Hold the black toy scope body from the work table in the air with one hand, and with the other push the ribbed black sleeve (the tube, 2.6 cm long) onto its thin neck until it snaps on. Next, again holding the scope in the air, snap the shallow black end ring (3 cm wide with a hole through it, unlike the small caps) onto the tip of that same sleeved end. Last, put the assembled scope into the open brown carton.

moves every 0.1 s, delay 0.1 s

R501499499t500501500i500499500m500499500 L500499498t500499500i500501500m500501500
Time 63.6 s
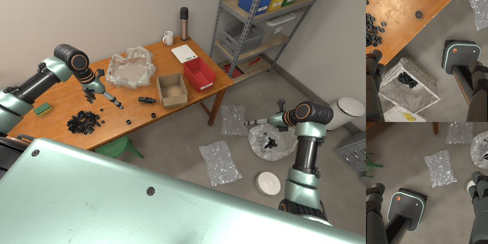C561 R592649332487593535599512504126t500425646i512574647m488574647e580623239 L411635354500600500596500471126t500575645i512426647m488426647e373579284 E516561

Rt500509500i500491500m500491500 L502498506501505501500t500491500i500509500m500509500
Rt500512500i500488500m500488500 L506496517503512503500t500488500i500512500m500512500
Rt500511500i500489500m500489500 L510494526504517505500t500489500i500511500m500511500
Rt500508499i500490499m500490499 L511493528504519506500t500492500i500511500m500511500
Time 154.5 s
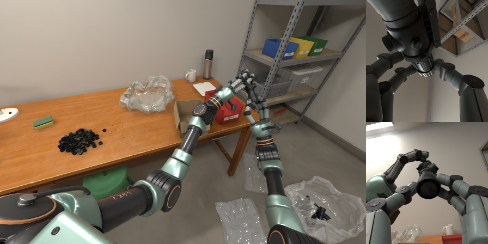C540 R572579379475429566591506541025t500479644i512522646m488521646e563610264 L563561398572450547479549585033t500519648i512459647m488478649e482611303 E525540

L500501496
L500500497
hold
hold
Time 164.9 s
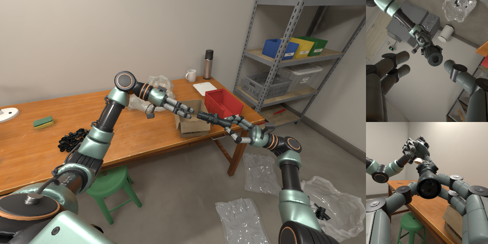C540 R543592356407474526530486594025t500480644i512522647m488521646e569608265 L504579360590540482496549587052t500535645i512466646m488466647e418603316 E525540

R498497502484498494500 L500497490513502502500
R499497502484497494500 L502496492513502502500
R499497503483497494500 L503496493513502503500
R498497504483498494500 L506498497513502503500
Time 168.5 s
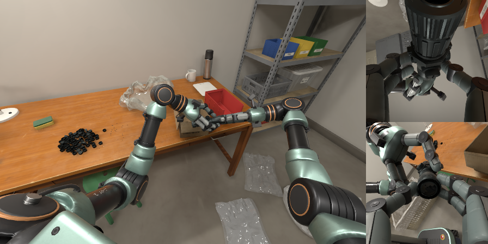C540 R539591364405527512527562573025t500480644i512522646m488521646e572583280 L530593365583555509503480598038t500528645i512473646m488473647e455616310 E525540

Lt500495500i500504500m500505500
Lt500495500i500504500m500505500
Lt500498500i500504500m500505500
Lt500501500i500504500m500502500
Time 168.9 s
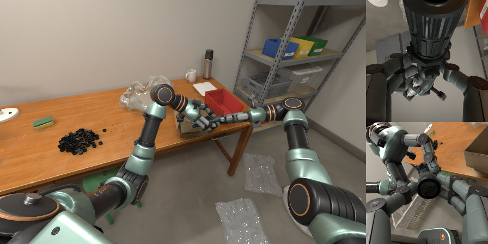C540 R539591364405527512527562573025t500480644i512522646m488521646e572583280 L530593365583555509503480598028t500522646i512477646m488478647e455616310 E525540

Li500504501m500500499
Rt500525489i500477491m500478492 L500499499i500504501
Rt500509497i500492498m500492498 Li500505500
Rt500499500i500501500m500501500 Li500507499
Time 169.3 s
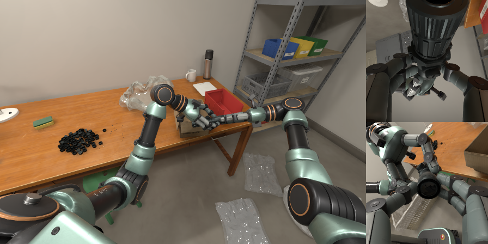C540 R539591364405527512527562573025t500480644i512522646m488521646e572583280 L530593365583555509503480598027t500524646i512481647m488479646e455616310 E525540

R500499497t500498500i500502500m500502500 Lt500486496i500511496m500509498
Rt500498500i500503500m500503500 Lt500472488i500520491m500520493
Rt500497500i500504500m500504500 Lt500463479i500526486m500528488
Rt500487501i500512500m500512500 Lt500465480i500526486
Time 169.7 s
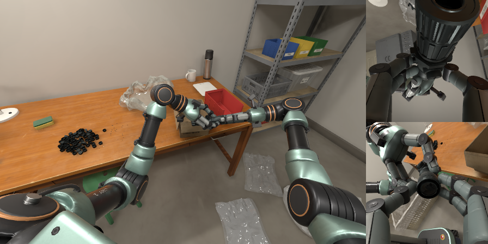C540 R539591364405527512527562573031t500476644i512525647m488524647e572584280 L530593365583555509503480598021t500521645i512485646m488480646e455616310 E525540

Ri500510500 Li500528486m500529488
Rt500491501i500507500m500508500 Lm500529487
Rm500503500
hold
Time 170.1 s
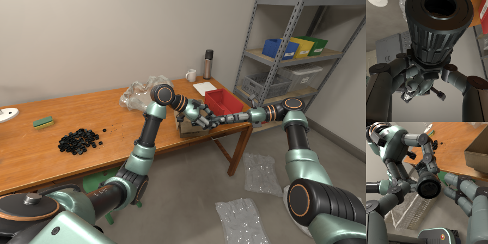C540 R539591364405527512527562573052t500465645i512534647m488534647e572584280 L530593365583555509503480598020t500519644i512485646m488480646e455616310 E525540

hold
R501498498
R509496497
R519493496 L499499501500499500500
R530490495 L497503515500493502500
R534489494 L495506529499487504500
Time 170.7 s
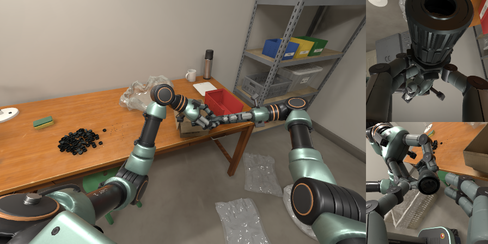C540 R543590363405527512528562573054t500464646i512535647m488535647e574582280 L530593365583555509503480598020t500519644i512485646m488480646e455616310 E525540

R524492495 L493508537499483504500
L492508540499482504500
R499499497 L491509539499482504500
L492508539498482504500
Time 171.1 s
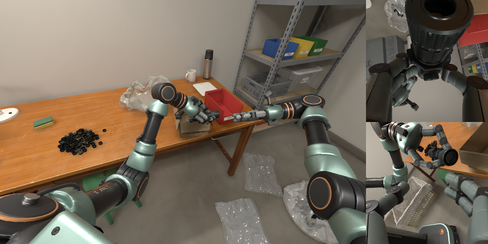C540 R553587362405527512527562573054t500464646i512535647m488535647e580577280 L527597382575560527481481596020t500519644i512485646m488480646e456613313 E525540

L493509539498482505500
L493508539499482505500
L493508539499481505500
L493508539499481504500
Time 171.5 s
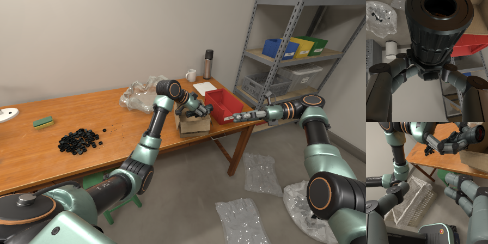C540 R553587362405527512527562573054t500464646i512535647m488535647e580577280 L524601397564565540461482590020t500519644i512485646m488480646e460610315 E525540

L493508539499482504500
L493508538499482505500
L493508539499482505500
L493508539499482505500t500467482m500530486
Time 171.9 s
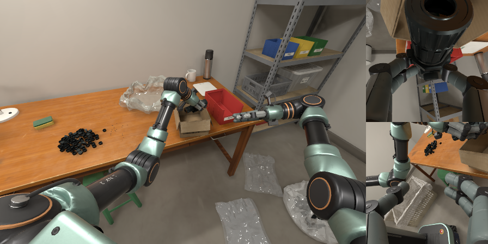C540 R553587362405527512527562573054t500464646i512535647m488535647e580577280 L521605414548570553441481578020t500519644i512485646m488480646e465604319 E525540

L493508540499481504500
L494507538499482504500
L495505529499486503500
L497503518500491502500
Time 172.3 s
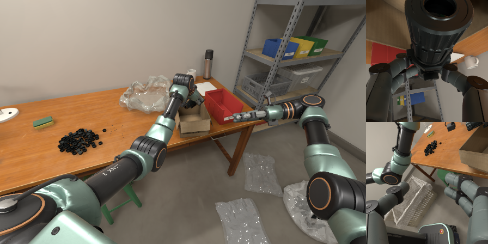C540 R553587362405527512527562573054t500464646i512535647m488535647e580577280 L518609431529574561424479561020t500519644i512485646m488480646e472592325 E525540

L498501508
hold
hold
hold
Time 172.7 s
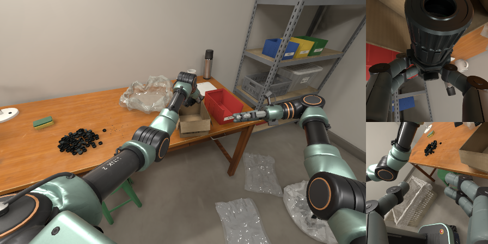C540 R553587362405527512527562573054t500464646i512535647m488535647e580577280 L517610436522574563420477555020t500519644i512485646m488480646e473586327 E525540

L499517499500497495500
L498535500501495490500
L497549500501496492500
L498549499
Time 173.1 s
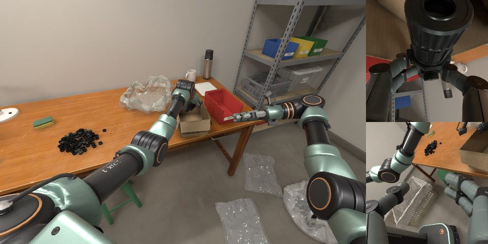C540 R553587362405527512527562573054t500464646i512535647m488535647e580577280 L517620437526572565416484551020t500519644i512485646m488480646e472590326 E525540

L500548498
L500544498
L500534498
L499524498
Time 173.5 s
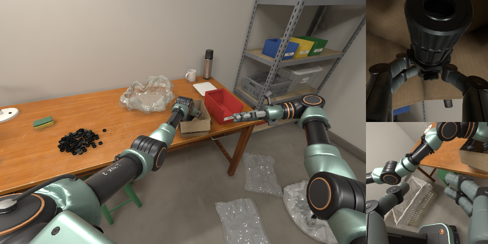C540 R553587362405527512527562573054t500464646i512535647m488535647e580577280 L517641437526571565415485551020t500519644i512485646m488480646e471593325 E525540

L500514498
L500509497
L500503497t500468483m500531485
hold
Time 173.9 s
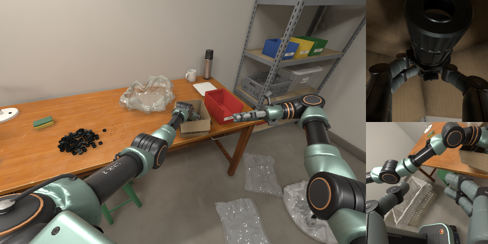C540 R553587362405527512527562573054t500464646i512535647m488535647e580577280 L517645437526571566415484551020t500519644i512485646m488480646e472591325 E525540

L499501497
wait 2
Lt500475488i500522490m500524489
Lt500491497i500508497m500509497
Lt500501500i500499500m500499500
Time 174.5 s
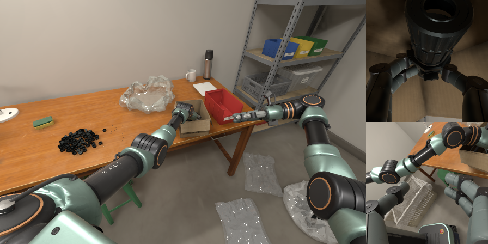C540 R553587362405527512527562573054t500464646i512535647m488535647e580577280 L517645437526571566415484551020t500520644i512485646m488480646e472591325 E525540

Lt500502500i500498500m500498500
Lt500502500i500497500m500497500
Lt500503500i500496500m500496500
Lt500509500i500486500m500492500
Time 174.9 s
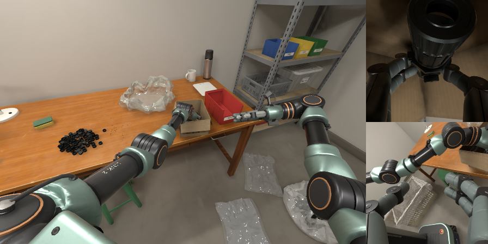C540 R553587362405527512527562573054t500464646i512535647m488535647e580577280 L517646437526571565415484551026t500523645i512483647m488477646e472591325 E525540

Lt500509500i500486499m500494500
Lt500505501i500491500
Li500495500m500499500
hold
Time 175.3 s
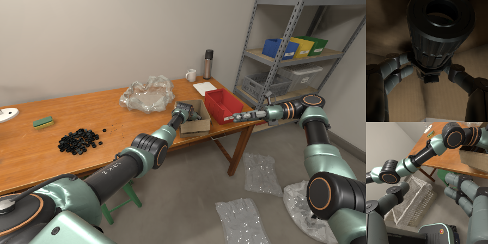C540 R553587362405527512527562573054t500464646i512535647m488535647e580577280 L517646437526571565415485551043t500531645i512471646m488471646e472592325 E525540

Lt500499500
L499497498
L499491498
L500481498i500500501
L500469498i500501500
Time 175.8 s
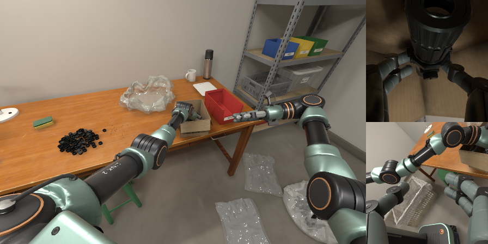C540 R553587362405527512527562573054t500464646i512535647m488535647e580577280 L517644437526571565415485551043t500530645i512469646m488471646e471592325 E525540

L500459498i500502500
L499453498
L499450497
L498451495
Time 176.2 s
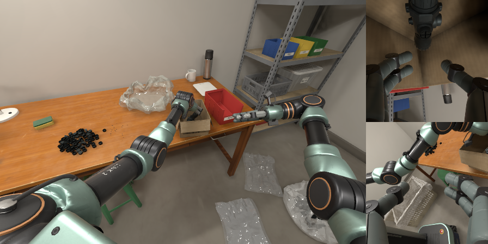C540 R553587362405527512527562573054t500464646i512535647m488535647e580577280 L517628437526571565415485551042t500530645i512470647m488471646e471593324 E525540

L498451492
L496452490
L496456489
L497470492
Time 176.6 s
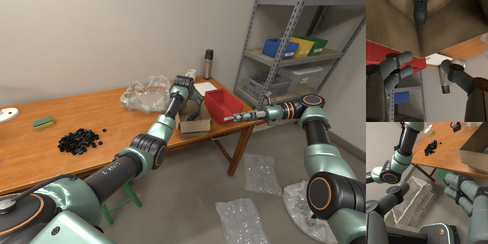C540 R553587362405527512527562573054t500464646i512535647m488535647e580577280 L515606433526571565415484551042t500530645i512471647m488471646e471592325 E525540

hold
hold
hold
hold
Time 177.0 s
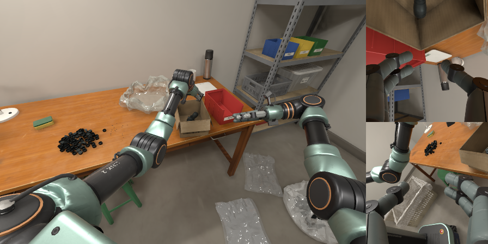C540 R553587362405527512527562573054t500464646i512535647m488535647e580577280 L515604432526571565415485551042t500530645i512471647m488471646e471591326 E525540

hold
hold
hold
hold
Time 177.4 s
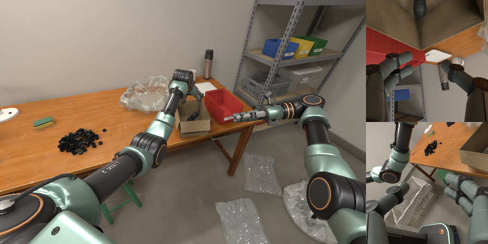C540 R553587362405527512527562573054t500464646i512535647m488535647e580577280 L515604433526571565415485551042t500530645i512471647m488471646e471591326 E525540

hold
hold
hold
hold
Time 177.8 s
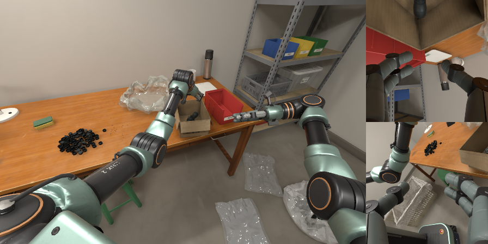C540 R553587362405527512527562573054t500464646i512535647m488535647e580577280 L515604432526571565415485551042t500530645i512471647m488471646e471591326 E525540

done
